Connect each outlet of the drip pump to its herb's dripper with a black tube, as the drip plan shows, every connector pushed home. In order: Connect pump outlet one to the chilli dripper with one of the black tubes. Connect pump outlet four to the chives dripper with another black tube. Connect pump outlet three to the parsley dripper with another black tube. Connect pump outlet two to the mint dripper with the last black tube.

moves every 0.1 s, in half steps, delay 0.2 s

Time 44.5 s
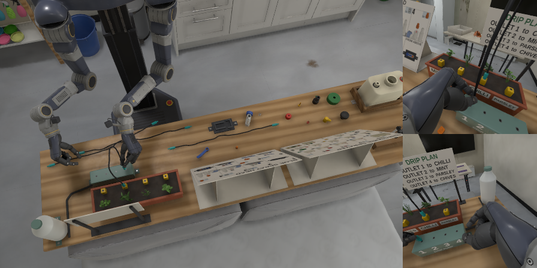C565 R368810365568571480472500404006t515532625i516562625m506544574r490540566l478539560e361810467 L417819363460567438419506559000t517462626i519447626m506456568r490459561l478460555e454806477

Lm500500497l501499498
Lm500499498r500499498l500499498
hold
Lm500499499
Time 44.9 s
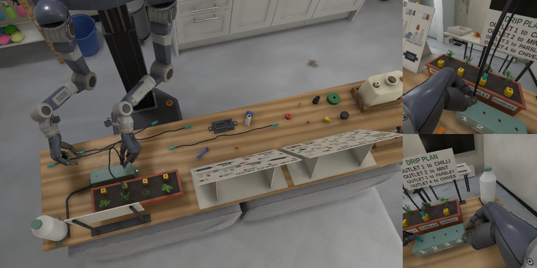C565 R368810365568571480472500404006t515532625i516562625m506544574r490540566l478539560e361810467 L417819363460567438419506559000t515462625i516447626m506456565r490458558l479459552e454806477

Lr499499499
L500500504t501484495i503515495
L498502505499500498500
L499504503
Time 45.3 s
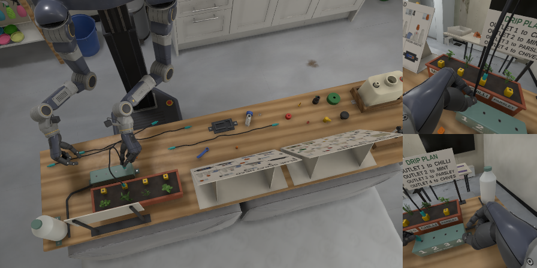C565 R368810365568571480472500404006t515532625i516562625m506544574r490540566l478539560e361810467 L417819363460567438419506559000t515462625i516447626m506455563r490457556l478458551e454806477

L503506501i501514495
L506506499
L509506500
L505506502
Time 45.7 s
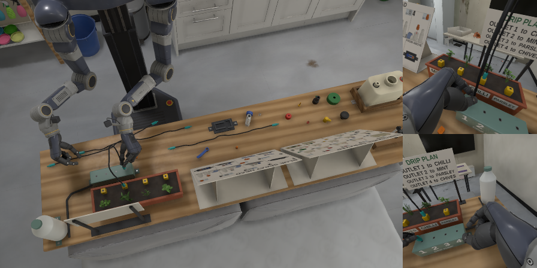C565 R368810365568571480472500404006t515532625i516562625m506544574r490540566l478539560e361810467 L417820363460567438419507559000t516463626i518447626m506455563r490457556l478458551e454806478

L502508504t501485495
L500514504
L500520504t501484495i503515495
L502520504500500500500t501481493i503517493
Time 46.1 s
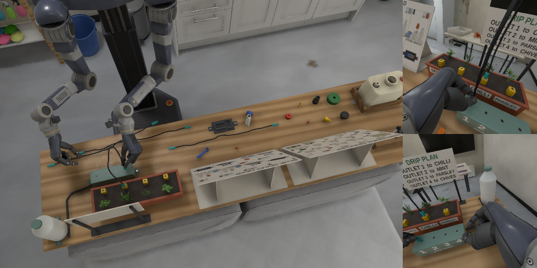C565 R368810365568571480472500404006t515532625i516562625m506544574r490540566l478539560e361810467 L418821363460567437419507559000t515462625i516447626m506455563r490457556l478458551e455806478

L502514504t501479492i503520492
Lt501477491i503523490
Lt501475490i503525489
Lt501473488i503527487
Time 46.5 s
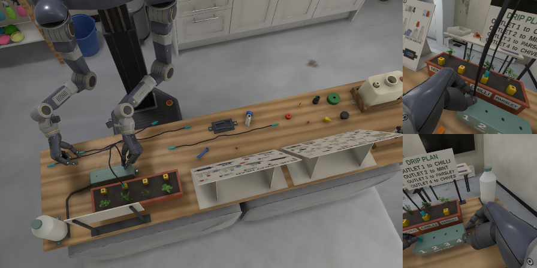C565 R368810365568571480472500404006t515532625i516562625m506544574r490540566l478539560e361810467 L418823363460566437419507559000t516462625i518446626m506455563r490457556l478458551e455807479

Lt502473489
hold
hold
L501508502
L501504502i504527488
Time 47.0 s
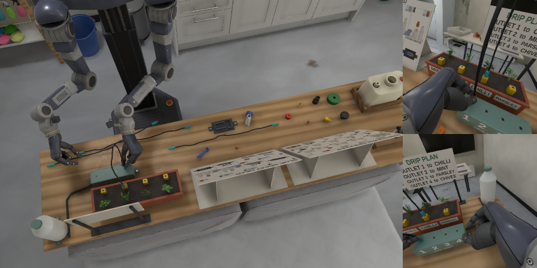C565 R368810365568571480472500404006t515532625i516562625m506544574r490540566l478539560e361810467 L418823363460566436419507559000t516461625i517447626m506455563r490457556l478458551e455807479

L501502502t501480492i503520491m500501502r500501502l501501501
Lt500494497i500505497m500501507r501504504l501502505
Lt500504499i499493500m500500508r500502508
Lt500506499i499491499m500500506r500501505
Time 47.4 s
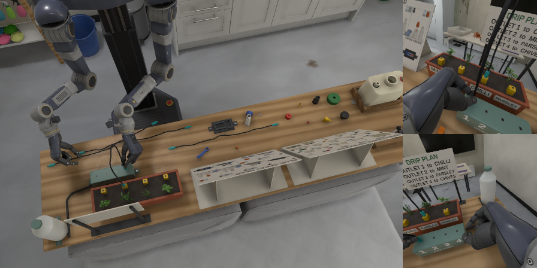C565 R368810365568571480472500404006t515532625i516562625m506544574r490540566l478539560e361810467 L418822363460566437419507559000t515462625i516447626m506456564r490458557l478459552e455807479

Lt499507500i499491499m500500505r500500503l500500502
Li499494500r500500502l500500502
Lt500501500i500498500r500500502
Lr500500502l500500502
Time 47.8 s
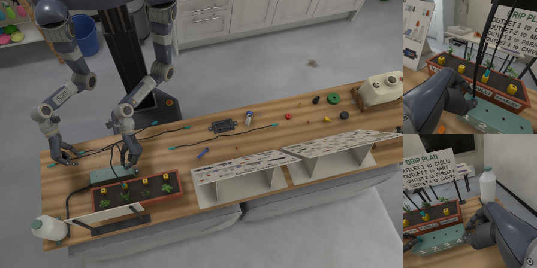C565 R368810365568571480472500404006t515532625i516562625m506544574r490540566l478539560e361810467 L418823363460567437419507559006t515468624i516439625m506456573r490460563l478460557e455807479

L501498502i500501500r500500502
hold
Ll501501501
hold
hold
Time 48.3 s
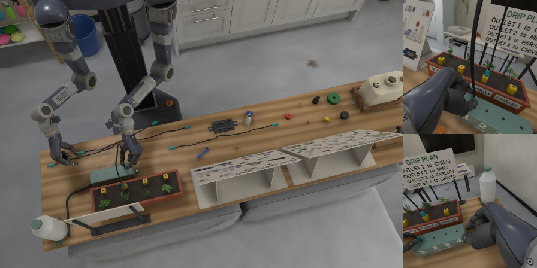C565 R368810365568571480472500404006t515532625i516562625m506544574r490540566l478539560e361810467 L418823363460567437419507559006t515468624i516438625m506456574r490460566l478460559e455807479

hold
hold
hold
L497496499503500501500
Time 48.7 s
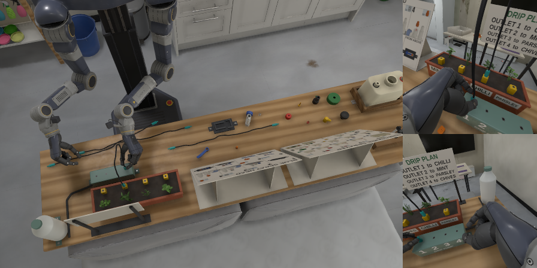C565 R368810365568571480472500404006t515532625i516562625m506544574r490540566l478539560e361810467 L418823363460567437419507559006t515468624i516438625m506456574r490460566l479461560e455807479

L495494498506500503500t500496500i500503500
L496496500505500502500t499495500i500504500
hold
Lt500495500i501504500
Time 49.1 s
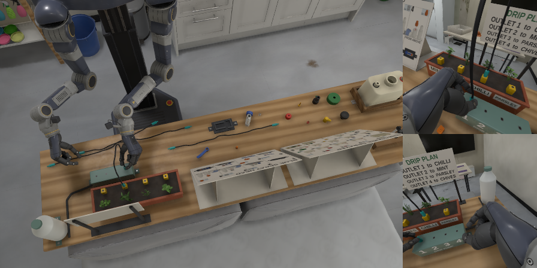C565 R368810365568571480472500404006t515532625i516562625m506544574r490540566l478539560e361810467 L417823363459568439419505559005t515468624i516439625m506456574r490460566l479461560e454806477

Lt500496500i500504500
Lt500496500i500504500
Lt500495500i500505500
Lt500494500i501505500
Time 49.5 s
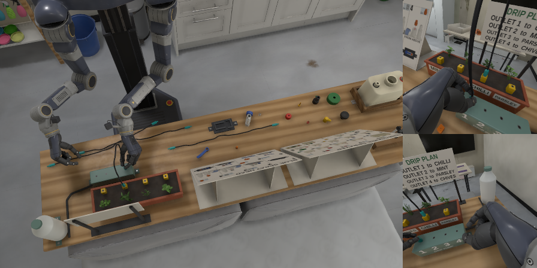C565 R368810365568571480472500404006t515532625i516562625m506544574r490540566l478539560e361810467 L417823363460569439419504559000t515462625i516443625m506456574r490460566l479461560e454806477

Lt500492499i501506499
Lt501488496i502510497
Lt503471487i505528487m500501498r500500497l500499498
Lt506457475i509541474m500500497l501500497
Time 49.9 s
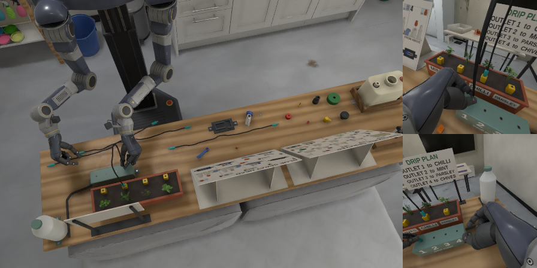C565 R368810365568571480472500404006t515532625i516562625m506544574r490540566l478539560e361810467 L417822363460568439419504559000t515462626i516445626m506456574r490460566l479461560e454806477

Lt506452470i510545469m500500497r500500497
L500504500m500500497r500500497l501500498
L500508500m500500497r500500497l500500498
L503516501t506456472m500500497r500500497l500500498
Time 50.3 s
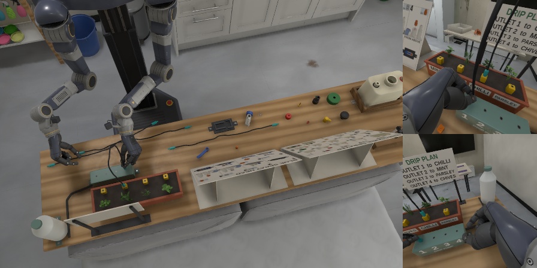C565 R368810365568571480472500404006t515532625i516562625m506544574r490540566l478539560e361810467 L417822363460568439419504559000t516459625i517447626m506456571r490460563l479461557e454806477

L505526504m500500497r500500497l500500498
L507536508m500500497l500499498
L508546507m500500497r500499497l500499498
L508552507m500500497l500499498
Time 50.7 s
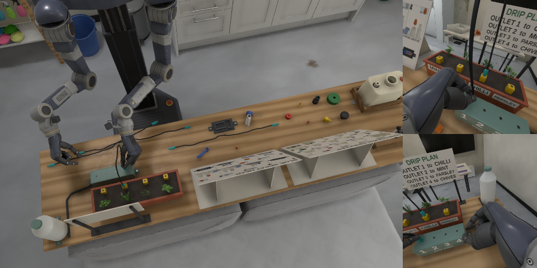C565 R368810365568571480472500404006t515532625i516562625m506544574r490540566l478539560e361810467 L416823363459567439419505559000t516458625i517447626m506456568r490460560l479461555e454806477

L507552508m500500497l500499498
L507552508m500499498r499499499
Ll500499499
Lr500499499
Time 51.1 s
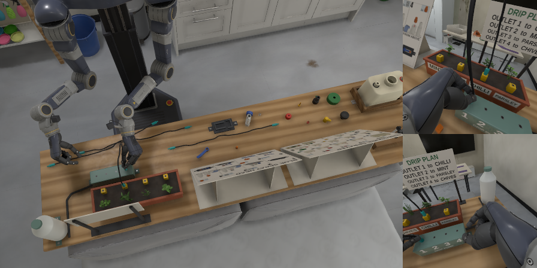C565 R368810366568571480472500404006t515532625i516562625m506544574r490540566l478539560e361810467 L417825363458565437419506559000t517458625i517447626m506456564r490459557l478459552e455806478

Lr500499499
Lr500498499
hold
L506548506
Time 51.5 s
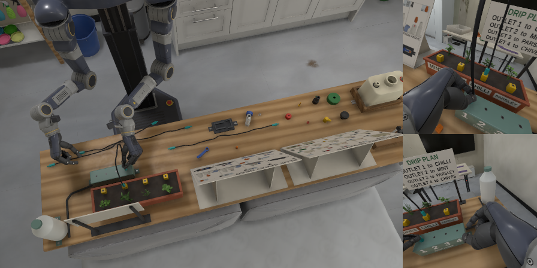C565 R368810366568571480472500404006t515532625i516562625m506544574r490540566l478539560e361810467 L417825363458565437419506559000t517458625i517447626m506455563r490458556l478458551e455806478

L506542506
L505534504
L502520504
L501510502
L500502500t504460475i509541472
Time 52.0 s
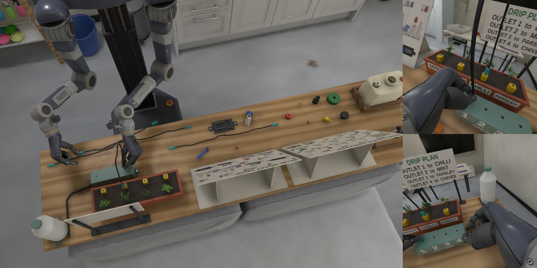C565 R368810366568571480472500404006t515532625i516562625m506544574r490540566l478539560e361810467 L417825363458566437419505559000t517458625i517447626m506455563r490457556l478458551e454806478

L500498500t503463477i508539475
Lt501476487i505526485m500501503r500502502l500501501
Lt499498497i501504496m500500506r500501504l501501503
Lt498510500i499491500m500502509r500502509l501502508
